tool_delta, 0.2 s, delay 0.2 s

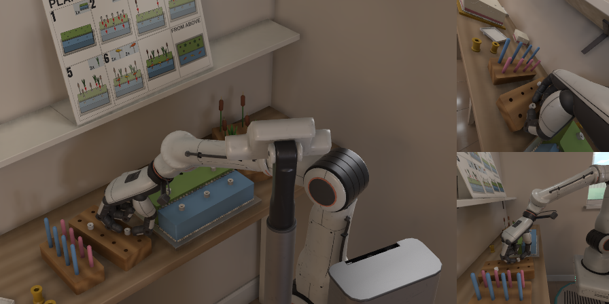R -250 1251 1411, -4 100 1, -98 -4 19, 9, tips 24 45 155, 25 88 157, 9 62 105, -14 57 93, -30 56 85. Base. Camera 1292, 0 58 81, 100 0 0

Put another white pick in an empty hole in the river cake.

R500499501500500500493t500505500i500496500m500500500r500500500l500500500 B500500500
